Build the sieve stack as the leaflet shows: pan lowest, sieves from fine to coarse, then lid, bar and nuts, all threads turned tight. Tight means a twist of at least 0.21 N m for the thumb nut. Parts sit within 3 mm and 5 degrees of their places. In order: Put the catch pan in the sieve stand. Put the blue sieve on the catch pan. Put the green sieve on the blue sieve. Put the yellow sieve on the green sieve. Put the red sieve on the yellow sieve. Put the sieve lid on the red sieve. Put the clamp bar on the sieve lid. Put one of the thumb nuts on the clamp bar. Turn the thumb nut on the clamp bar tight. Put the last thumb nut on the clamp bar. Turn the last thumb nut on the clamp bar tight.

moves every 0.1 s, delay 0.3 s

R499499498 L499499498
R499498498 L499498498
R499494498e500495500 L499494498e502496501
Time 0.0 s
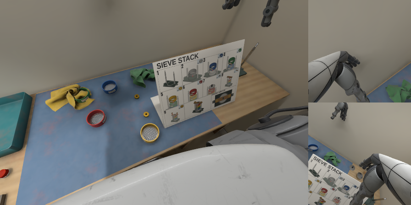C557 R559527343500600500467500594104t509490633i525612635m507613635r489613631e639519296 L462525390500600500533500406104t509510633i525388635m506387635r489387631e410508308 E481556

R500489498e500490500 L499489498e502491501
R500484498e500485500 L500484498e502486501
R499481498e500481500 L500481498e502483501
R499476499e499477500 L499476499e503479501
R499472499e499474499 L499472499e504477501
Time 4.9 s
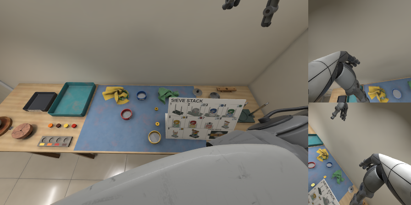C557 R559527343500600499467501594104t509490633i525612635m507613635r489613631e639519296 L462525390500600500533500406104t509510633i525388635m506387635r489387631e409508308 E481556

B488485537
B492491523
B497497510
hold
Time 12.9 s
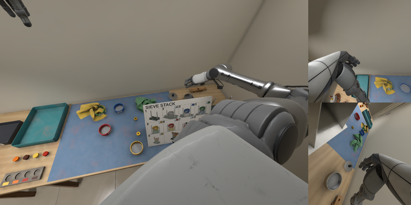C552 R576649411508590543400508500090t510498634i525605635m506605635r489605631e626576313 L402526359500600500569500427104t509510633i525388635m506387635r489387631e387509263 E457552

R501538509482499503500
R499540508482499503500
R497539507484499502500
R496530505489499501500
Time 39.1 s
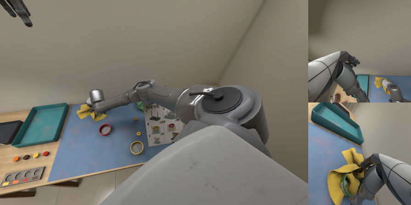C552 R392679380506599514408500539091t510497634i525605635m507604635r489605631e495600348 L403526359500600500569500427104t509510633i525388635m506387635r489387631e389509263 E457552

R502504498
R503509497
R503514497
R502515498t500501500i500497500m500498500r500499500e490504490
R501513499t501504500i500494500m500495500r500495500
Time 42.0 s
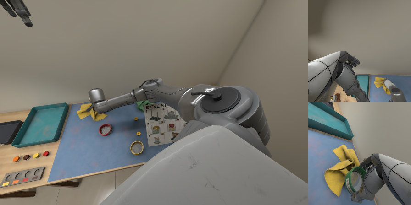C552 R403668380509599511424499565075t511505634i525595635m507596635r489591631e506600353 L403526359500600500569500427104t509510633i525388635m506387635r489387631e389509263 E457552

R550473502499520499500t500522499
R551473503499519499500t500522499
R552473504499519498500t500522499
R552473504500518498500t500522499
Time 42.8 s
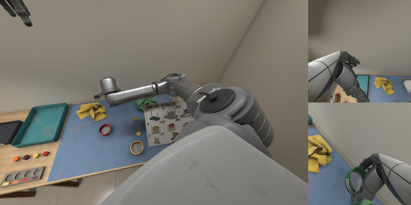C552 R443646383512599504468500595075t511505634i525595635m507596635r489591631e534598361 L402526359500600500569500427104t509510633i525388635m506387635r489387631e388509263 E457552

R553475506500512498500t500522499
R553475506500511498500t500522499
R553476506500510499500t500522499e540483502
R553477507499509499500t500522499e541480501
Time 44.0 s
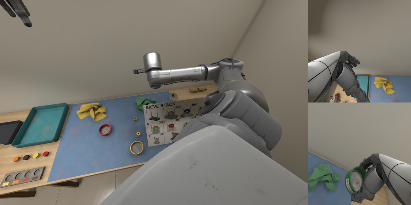C552 R508620392513599498505501600075t511505634i525595635m507596635r489591631e589574357 L402526359500600500569500427104t509510633i525388635m506387635r489387631e388509263 E457552

R549493504t500522499e533443477
R541495503t500522499e522442480
R536497503t500522499e517457481
R540500503500499499500t500522499e525498472
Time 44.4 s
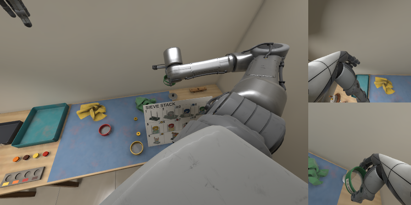C552 R530618395513599498506501600075t511505634i525595635m507596635r489591631e607551347 L402527359500600500569500427104t509510633i525388635m506387635r489387631e387509263 E457552

R549501504t500522499e535529460
R558504504t500522499e537535453
R560506504t500522499e529526457
R558510504501499499500t500522499e524518459
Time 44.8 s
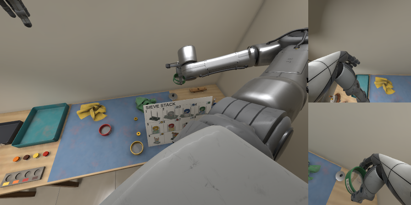C552 R544617397514599498505501600075t511505634i525595635m507596635r489591631e614542340 L402527359500600500569500428104t509510633i525388635m506387635r489387631e388509263 E457552

R556513504t500522499e519515463
R554515503501499499500t500522499e515524463
R554518502500499499500t500522499e512528464
R553521501500498500500t500522499e509527466
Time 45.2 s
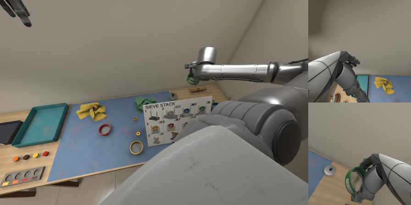C552 R570621400513599498504501600075t511505634i525595635m507596635r489591631e629555317 L402526359500600500569500427104t509510633i525388635m506387635r489387631e387509263 E457552

R553523499t500522499e506527468
R552526495501499499500t500522499e504523471
R549528492501498499500t500521499
R544531487501498499500t500521499
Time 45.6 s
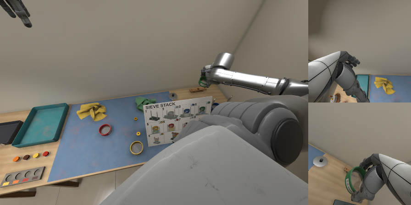C552 R592630401513599498501502600075t511505634i525595635m507596635r489591631e633566302 L402526359500600500569500427104t509510633i525388635m506387635r489387631e387509263 E457552

R540533481501498499500t500522499
R534536475501498499500t500522499
R528540470501497500500t500522499
R520542470501496500500t500522499
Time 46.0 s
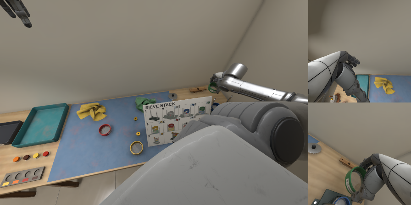C552 R611643397515599499499501600075t511504634i525595635m507596635r489591631e635572291 L401527359500600500569500427104t509510633i525388635m506387635r489387631e387509263 E457552

R513542474501495499500t500522499
R506535482501495499500t500522499
R503525490500495500500t500522499
R500513496t500522499
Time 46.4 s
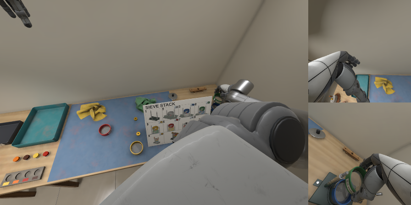C552 R619658388515599501494500600075t511504634i525595635m507596635r489591631e634577282 L401526359500600500569500427104t509510633i525388635m506387635r489387631e387509263 E457552

R500504498t500522499
Rt500522499
Rt499522499
Rt499522499
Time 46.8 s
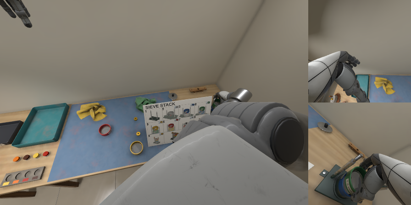C552 R621668384515599502488500599075t511504634i525595635m507596635r489591631e632583278 L401527360500600500569500427104t509510633i525388635m506387635r489387631e387509263 E457552

Rt499522499
R499499499500499500500t499522499
R498498500t499522499
R499498499t499522499
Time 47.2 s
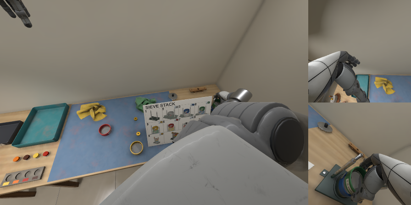C552 R621668384515599502488500599075t511504634i525595635m507596635r489591631e632583279 L401527360500600500569500428104t509510633i525388635m506387635r489387631e387509263 E457552

Rt499522499
Rt499522499
Rt499522499
R500500498t499522499
R500503498t499522499
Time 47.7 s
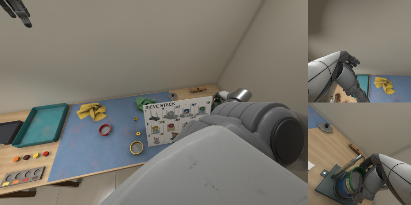C552 R620668384515599502487500599075t511504634i525595635m507596635r489591631e632583279 L401527360500600500569500427104t509510633i525388635m506387635r489387631e387509263 E457552

R501506497t499522499
R501507497t499522499
R500507497t499514500i499491500m500496500
R500504498t500503500i500498500m500499500
R500501499t500499500i500501500m500501500r500501500
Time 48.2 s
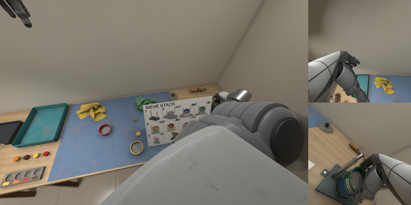C552 R621670384515599502488500599075t511504634i525595635m507596635r489591631e632584278 L401527360500600500569500428104t509510633i525388635m506387635r489387631e387509263 E457552

R500499499
Ri500501500m500501500r500502500
Rt500500501i500501500m500501500r500502500
Rt500497500i500504500m500504500r500504500
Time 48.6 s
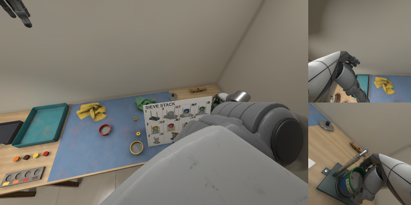C552 R621672384515599502488500599079t511502634i526597635m507598635r489592631e631586279 L401527360500600500569500428104t509510633i525388635m506387635r489387631e387509263 E457552

Rt499495500i500506500m500505500r500507500
Rt499497499r500510500
Rt500499500i499502500
Rt500501500
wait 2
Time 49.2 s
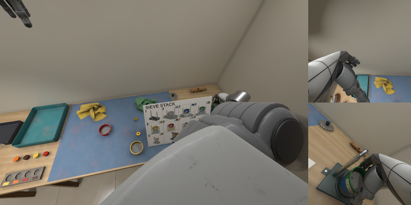C552 R621672384515599502488500599088t510498634i526603635m507602635r489602632e631586278 L401527360500600500569500427104t509510633i525388635m506387635r489387631e387509263 E457552

R500490499
R500482499
R500480498500502500500
R499482498500505501500t500499500i500502500m500502500r500502500
R496478499501508503500
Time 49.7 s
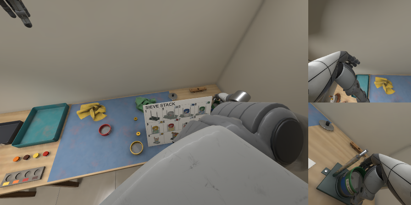C552 R621669384515599502488500599088t510499634i525603635m507603635r489603631e632583278 L401527360500600500569500427104t509510633i525388635m506387635r489387631e387509263 E457552

R493471500502510506500i500501500
R488461499503505512500
R482454498504497516500e509473491
R477450497504488519500e510466493
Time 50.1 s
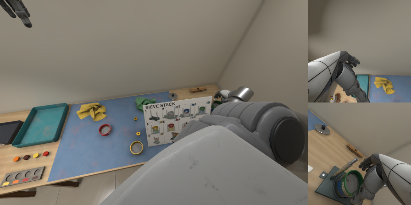C552 R620663384513599501494500600090t510498634i525605635m507604635r489605631e633581277 L401527360500600500569500428104t509510633i525388635m506387635r489387631e387509263 E457552

R475451497503482520500e511457499
R474455496502479519500e509459509
R474460496501479517500e504481506
R469461493500476516500e497516505
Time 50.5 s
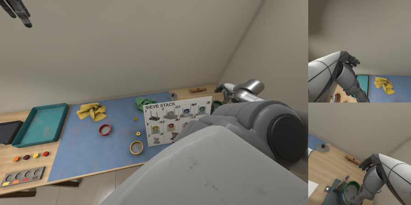C552 R613646384493600505493494600091t510498634i525605635m507604635r489605631e636572272 L401527360500600500569500428104t509510633i525388635m506387635r489387631e387509263 E457552

R464461489498473515500e491541508
R460463483497470513500e487550515
R457468479497470511500e485547522
R455476476497471508500e487534524
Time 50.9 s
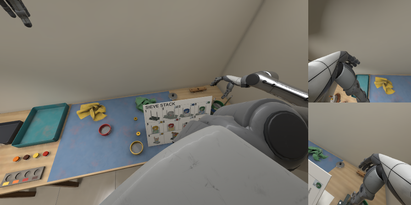C552 R601629382469595501466488593091t510498634i525605635m507604635r489605631e638565273 L401526360500600500569500428104t509510633i525388635m506387635r489387631e387509263 E457552

R453482473496473505500e493515523
R452489470497474503500e497504520
R453495467497476502500
R453500466497478502500
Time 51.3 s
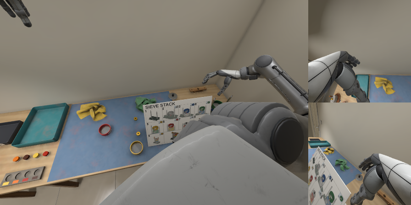C552 R583616373459590483434483573091t510498634i525605635m507605635r489605631e632582279 L401526360500600500569500427104t509510633i525388635m506387635r489387631e387509263 E457552

R453503466498480502500
R453507466498481502500
R454510466498483501500
R454512466498484501500
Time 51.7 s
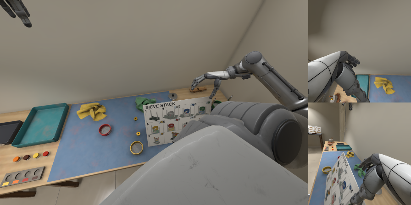C552 R562614359467588465412484545091t510498634i525605635m507605635r489605631e631584286 L401526359500600500569500428104t509510633i525388635m506387635r489387631e387509263 E457552

R454514467498485501500e492508521
R454517468498486501500e494502525
R455519469498487501500e492504527
R455522469499488501500e487512527
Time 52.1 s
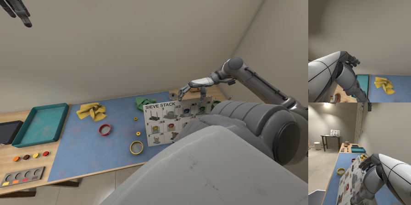C552 R544618345475586456404484523091t510498634i525605635m507605635r489605631e629587293 L401526360500600500569500428104t509510633i525388635m506387635r489387631e387509263 E457552

R455524471499489501500
R456527473499491501500
R457529475499493501500
R457531476501495500500
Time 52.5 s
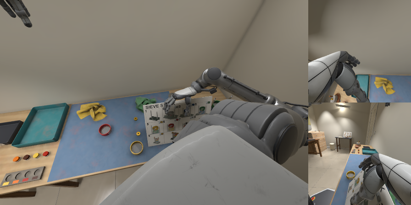C552 R526627332484585449401485505091t510498634i525605635m507605635r489605631e624591304 L402526360500600500569500428104t509510633i525388635m506387635r489387631e387509263 E457552

R457532478503496500500
R456533479506498499500e468538505
R456533480509500498500e465541498
R456533480513501497500e463542491
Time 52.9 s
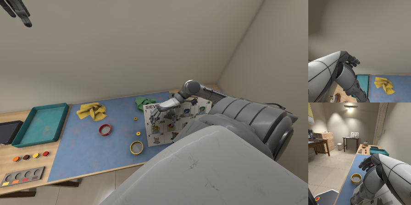C552 R509639323490584447401485496091t510498634i525605635m507605635r489605631e614602311 L402526359500600500569500428104t509510633i525388635m506387635r489387631e388509263 E457552

R456532481517502497500e460543485
R456533481521504496500e457545475
R457535481523505495500e454544466
R462537483521507495500e457538458
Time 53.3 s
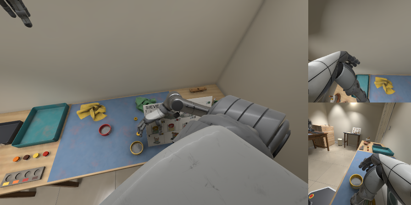C552 R492654316494590458401490493091t510498634i525605635m507605635r489605631e599619308 L402527359500600500569500428104t509510633i525388635m506387635r489387631e388509263 E457552

R470537486518509496500e464530453
R481533490512510497500
R491526494507508499500
R497516497504505500500
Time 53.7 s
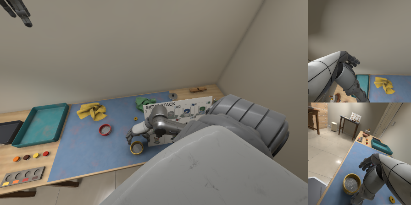C552 R476669311498599484400498500091t510498634i525605635m507605635r489605631e583635293 L402527360500600500569500428104t509510633i525388635m506387635r489387631e388509263 E457552

R500507498502502500500
hold
hold
hold
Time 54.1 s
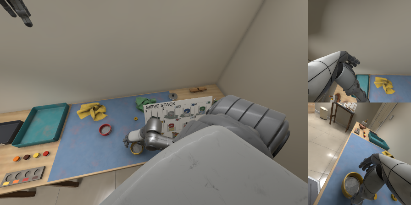C552 R473678309499600493400500509091t510498634i525605635m507605635r489605631e580637284 L402526360500600500569500427104t509510633i525388635m506387635r489387631e388509264 E457552

hold
R501505499
R502511499
R502515499
R501516499i500498500m500498500r500499500
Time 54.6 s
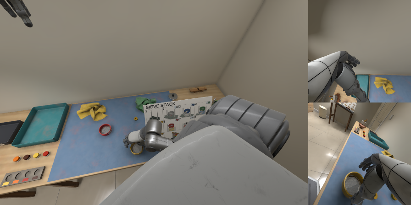C552 R473678309499600493400500510091t510498634i525605635m507605635r489605631e580637284 L402526360500600500569500427104t509510633i525388635m506387635r489387631e388509264 E457552

R501514499t501504500i500494500m500495500r500495500
R500510498
R500505498i500494500m500495500r500495500
Rt501504500i500494500m500495500r500495500
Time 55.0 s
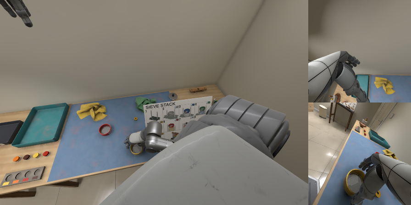C552 R473685309499600493400500510089t510498634i525603635m507603635r489605631e581637283 L402526360500600500569500427104t509510633i525388635m506387635r489387631e388509264 E457552

Ri500494500m500495500r500495500
Rt500499500i500499500m500495500r500495500
Rt500505500i500497500m500499500r500494500
Rt501515501i500493501m500498500
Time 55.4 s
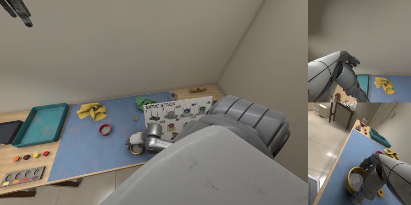C552 R473687309499600493400500509078t511502634i525596635m507598635r489598631e581637283 L402526360500600500569500428104t509510633i525388635m506387635r489387631e388509264 E457552

Rt501524500i499488500m500496500
Rt501523500i499487500m500494500
Rt501522499i499486499m500493499
Rt501521499
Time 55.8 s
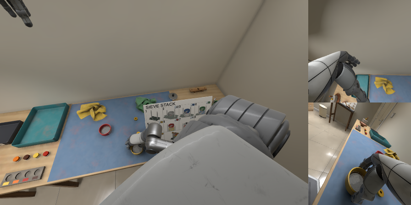C552 R473687309499600493400500510076t511503634i525595635m507596636r489591631e581637282 L402526360500600500569500427104t509510633i525388635m506387635r489387631e388509264 E457552

Rt501521499
Rt501521499
R500498499t501522499
R500492499t501522499
R499484500500499500500t501522499
R497472504498497500500t501522499
R495461508495495501500t501521499
